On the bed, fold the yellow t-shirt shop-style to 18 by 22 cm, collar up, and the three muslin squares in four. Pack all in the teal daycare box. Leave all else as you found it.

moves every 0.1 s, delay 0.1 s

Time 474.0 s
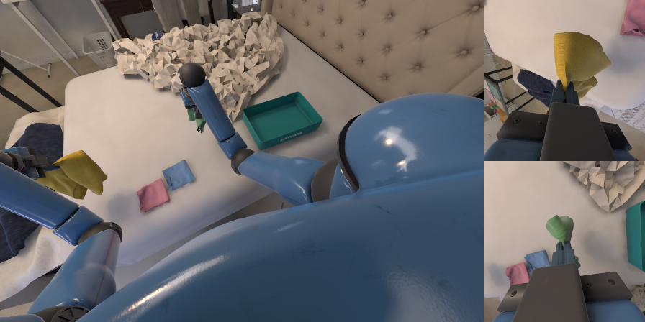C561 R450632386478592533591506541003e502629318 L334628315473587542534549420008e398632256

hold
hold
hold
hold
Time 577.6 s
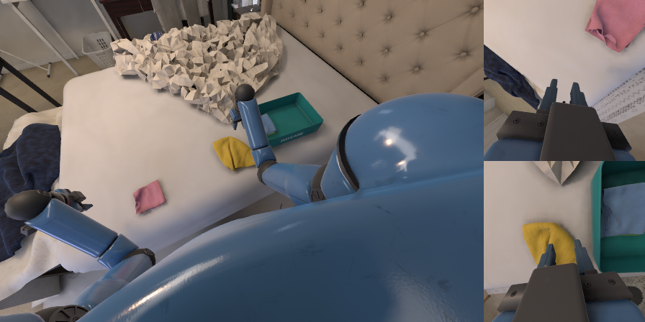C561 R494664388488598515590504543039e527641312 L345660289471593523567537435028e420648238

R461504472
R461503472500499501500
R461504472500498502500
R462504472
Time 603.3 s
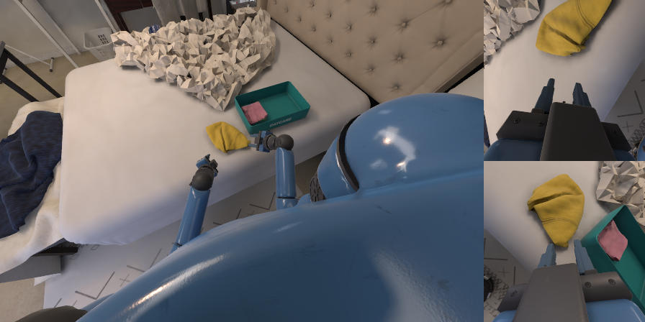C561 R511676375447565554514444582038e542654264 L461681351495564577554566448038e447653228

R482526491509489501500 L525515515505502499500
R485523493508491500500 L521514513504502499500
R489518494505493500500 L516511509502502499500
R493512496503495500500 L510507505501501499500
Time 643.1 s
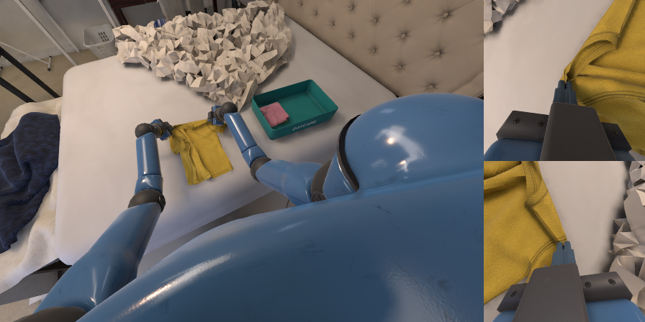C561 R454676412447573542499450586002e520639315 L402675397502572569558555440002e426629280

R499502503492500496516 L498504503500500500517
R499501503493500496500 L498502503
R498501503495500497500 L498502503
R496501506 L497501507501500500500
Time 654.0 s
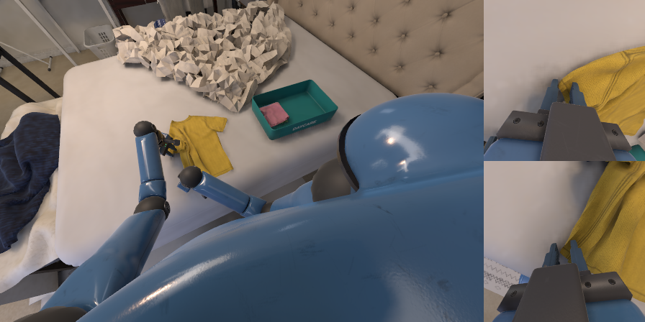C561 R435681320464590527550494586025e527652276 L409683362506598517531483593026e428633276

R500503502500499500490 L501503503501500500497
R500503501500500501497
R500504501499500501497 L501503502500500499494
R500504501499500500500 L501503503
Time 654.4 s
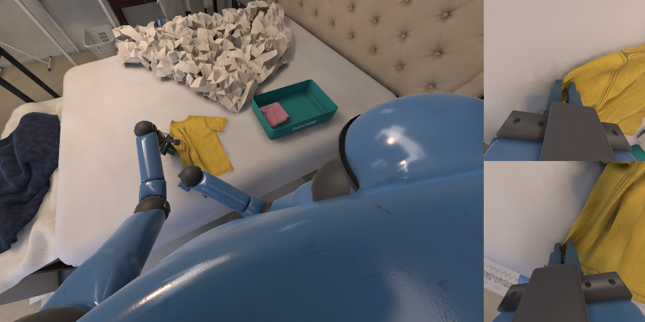C561 R435681321464589526550495587011e527652275 L409683363505598518532482593015e429633276

R501504502 L500503502500499500497
R501504503 L500504502
R501503503500500500493 L500504502
R500504502
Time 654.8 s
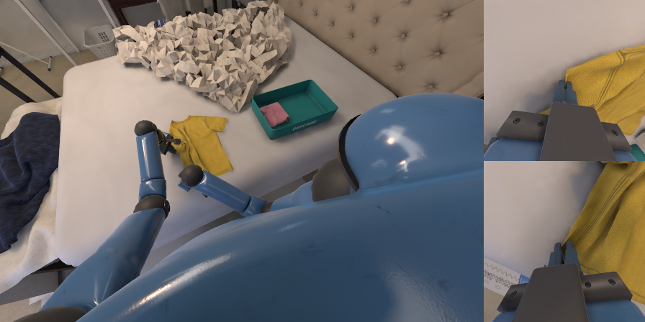C561 R436681321464590526550495587007e527652276 L409683364506598518531481593003e428633277

R500504501500500500495 L500504502
hold
hold
hold
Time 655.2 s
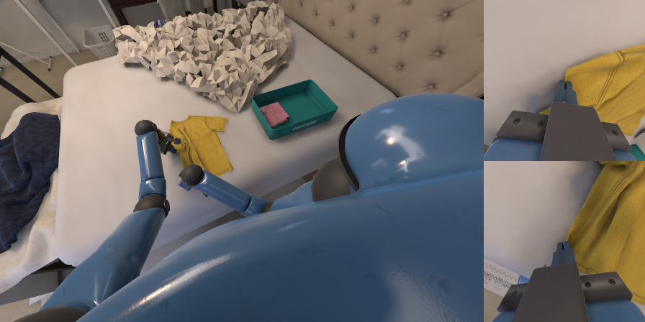C561 R436681322464589527550495587002e527652276 L409683364506598518531481593003e428632277

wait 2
R499503500 L499502500500501501500
R499500499 L497499500501502502500
R497496498 L494495499501504502500
R496493498 L491490497501506503500
R495492497 L489488496502506504500
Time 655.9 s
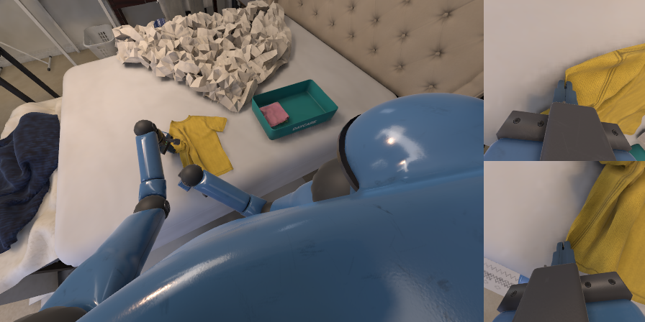C561 R435680321464589526550495587002e527652275 L408682363505598518534481592003e428633276

R494492496 L488489496502507504500
R494494495 L486492496502508505500
R494498495 L485495496502508505500
R493499496 L484497497501508505500
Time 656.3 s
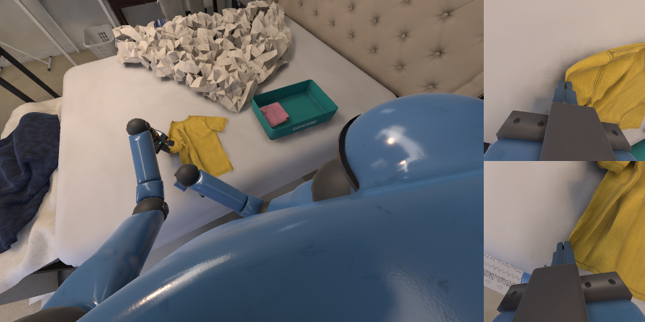C561 R433677319464589526550495587002e525652276 L403677362500598521545481587003e427634275

R492499496 L482497497502508505500
R492500495 L481497497502508505500
R492500494 L481498497502509505500
R491500495 L480498498502509505500
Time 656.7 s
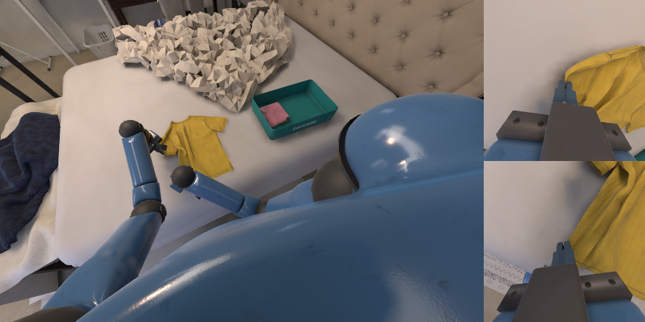C561 R430676317464589526550495587002e522651276 L395675360496597524557483580003e425635273

R491500495 L481499499502509506500
R492500495 L481499500502508506500
R492501495 L481499500502508505500
R492501496 L481500501502509505500
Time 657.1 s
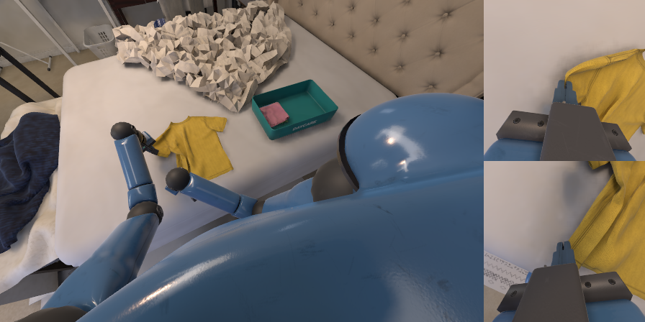C561 R426675315464589526550495587002e519651276 L387674360492596528569486571003e423635272

R493501496 L482501502502509505500
R493502495 L483502504503508505500
R493502495 L482502504502508505500
R493502496 L482502504502508505500
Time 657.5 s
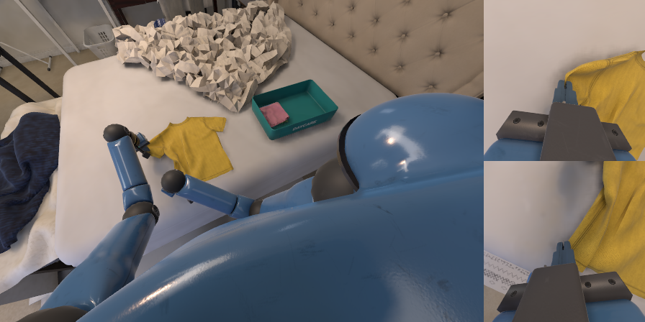C561 R423676313464589526550495587002e517650276 L378674361488594532578489561003e420634271

R494503496 L482502505502508505500
R494503495 L482503506502508505500
R493502495 L482503507502508505500
R493503496 L483503507502509505500
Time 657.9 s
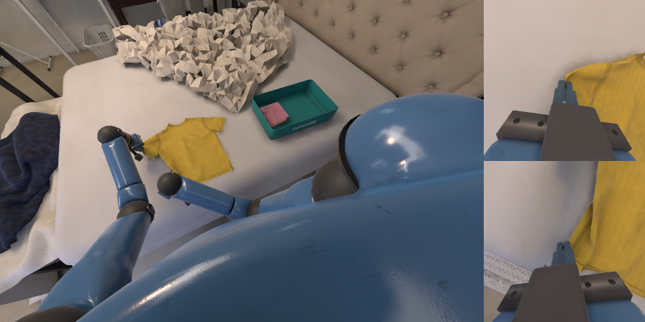C561 R420676311464589526550495587002e515649276 L370674363486592536586493550003e417632272

R494504496 L484504508503509506500
R494504496 L486504508503508506500
R495504496 L489505507502508505500
R496503497 L491504506501506503500
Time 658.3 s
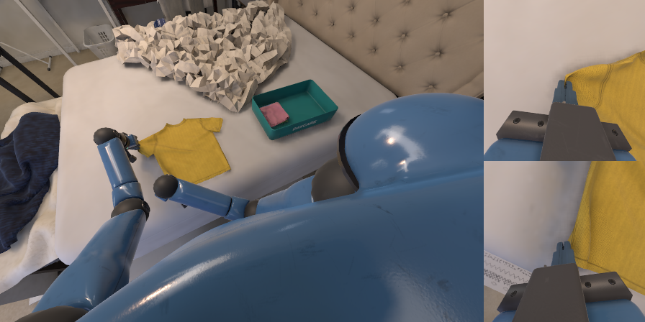C561 R417677309464589526550495587002e513649276 L363676367484589542592499538003e414630273

R497503498 L494503504501503502500
hold
L500502500
hold
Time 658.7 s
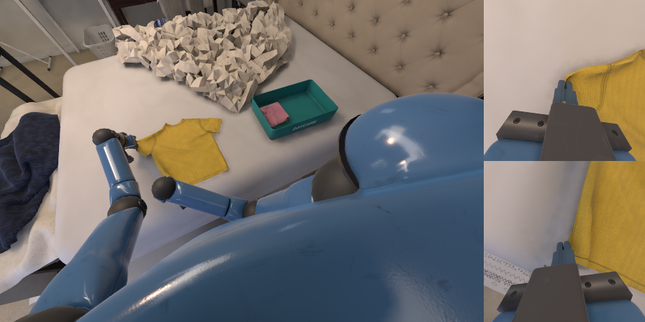C561 R416678309464589526550495587002e512648276 L361677368483588544594502533003e413629274

L500501500500501500500
hold
hold
hold
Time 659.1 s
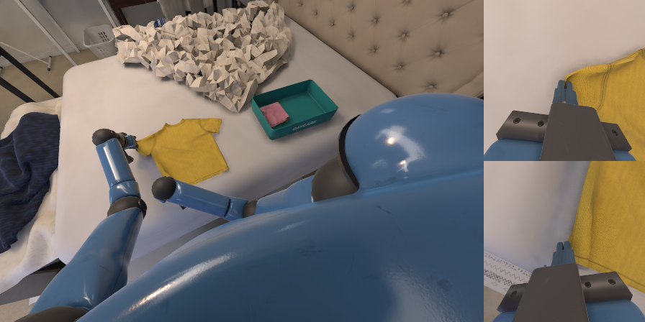C561 R416678309464589526550495587002e512648276 L361677368484588544595502532003e412629274

R500500500499500500500 L500498500
R500499500499501501500 L501494500500499501500
R501497500498501502500 L502489501
R501496500498501502500 L503484502
R501495500498501502500 L504481503501499501500
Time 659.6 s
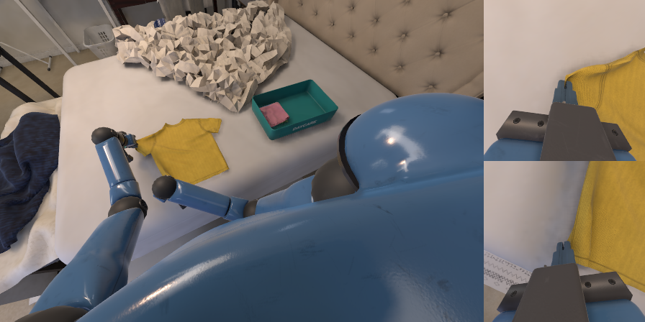C561 R416677309463589525551497586002e513649276 L361674368483588544594502533003e413629274

R502495501497501503500 L505481503
R502495501497502503500 L507482504500499501500
R502496501497502503500 L508482505500498502500
R503496501497501503500 L509483505
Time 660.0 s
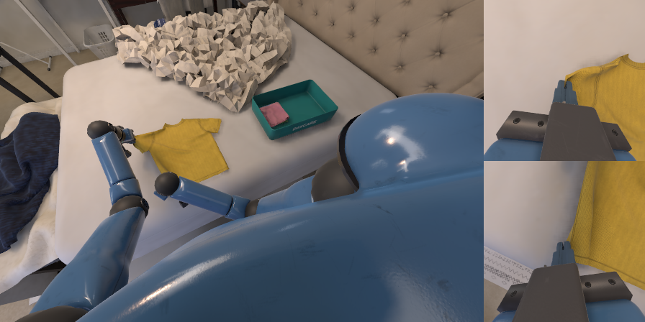C561 R416675309460589522552502585002e514649277 L364665370481588544594503534003e414629275

R503496502497501503500 L511484505500499501500
R504496502497502502500 L513484507
R504497502498502502500 L514486508501499501500
R504497502498501503500 L516487508501499501500
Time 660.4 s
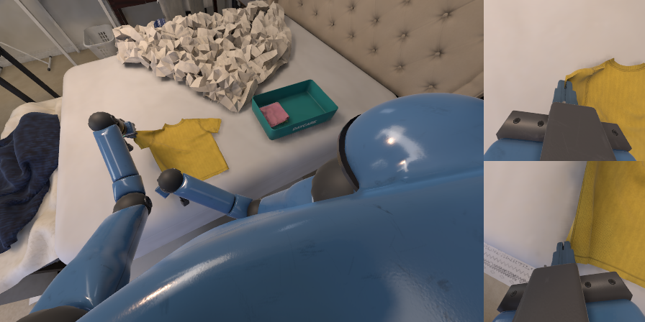C561 R418673310457588519554508584002e515649277 L368657372478587544593505536003e416628277

R505497502497501503500 L517489508500499501500
R505498502497501503500 L517490509500499501500
R505499502497501503500 L517493509500499501500
R505499503498502502500 L518494510500499501500
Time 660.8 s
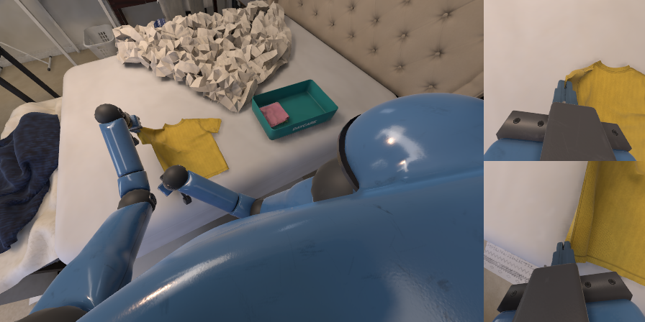C561 R420671311453587517555514582002e518650277 L376652376476586544592506538003e420627280

R505499503498502502500 L519494510501499501500
R506500503497501503500 L519496510501499501500
R506500502497501503500 L519498509500499501500
R506500502497501503500 L520499510500499501500
